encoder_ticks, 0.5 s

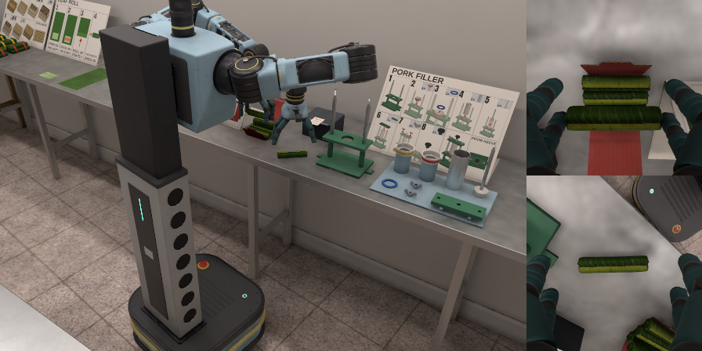R joints 105 49 -124 129 84 -66 -60, 350 -159 868, 0 0 -100, -76 65 0, 112, tips 19 -66 131, 19 66 131, -19 66 132, -19 -66 131. L joints 98 24 -112 112 90 -70 6, 378 40 876, 0 0 -100, -17 99 0, 93, tips 19 54 131, 19 -55 131, -19 -55 131, -19 55 131. Torso joints 687. Base. Camera -738 -1045 1639, 61 57 -55, 69 -73 0
3248,2601,638,3520,2999,1294,1362,112,19,-66,131,19,66,131,-19,66,132,-19,-66,131,3159,2323,778,3322,3068,1248,2121,93,19,54,131,19,-55,131,-19,-55,131,-19,55,131,687,0,0,2048

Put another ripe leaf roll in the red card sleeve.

3248,2601,638,3521,2998,1294,1362,112,19,-67,131,19,67,131,-19,65,132,-19,-67,131,3091,2307,740,3249,3010,1296,2083,93,19,54,131,19,-54,130,-19,-52,132,-19,51,131,687,0,0,2048
